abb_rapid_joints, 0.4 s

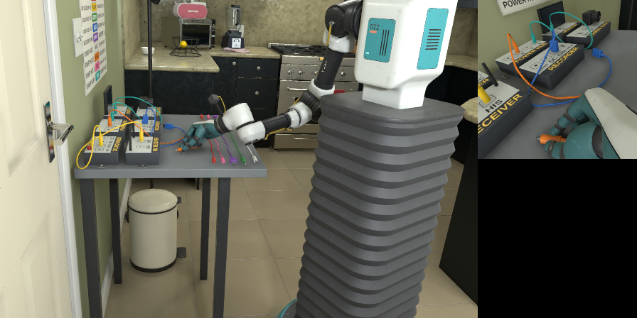R joints -15 24 98 -32 -57 137, 406 -467 867, 72 -8 -69, -11 -99 0, 0, tips 15 36 125, 16 57 127, 7 44 66, -10 42 58, -22 41 53. Torso joints 415. Base. Camera 1056 767 1338, -55 -76 -34, -82 56 6
MoveAbsJ [-14.9,24.0,98.5,-31.8,-57.2,136.9], vmax, fine, tool0;
g_MoveTo 0.0;
Set_thumb [14.7,35.5,125.3];
Set_index [15.8,56.8,126.6];
Set_middle [6.6,44.0,65.5];
Set_ring [-10.5,42.1,58.2];
Set_little [-21.8,41.0,53.1];
Set_torso [415.4];
Set_base [0.0,0.0,0.0];

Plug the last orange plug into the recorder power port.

MoveAbsJ [-15.9,25.7,98.2,-30.5,-53.6,136.0], vmax, fine, tool0;
Set_thumb [15.5,44.6,122.9];
Set_index [17.1,48.0,124.0];
Set_middle [6.6,44.0,65.7];
Set_ring [-10.6,42.1,57.4];
Set_little [-21.3,40.6,52.5];
Set_base [0.2,-0.1,0.0];
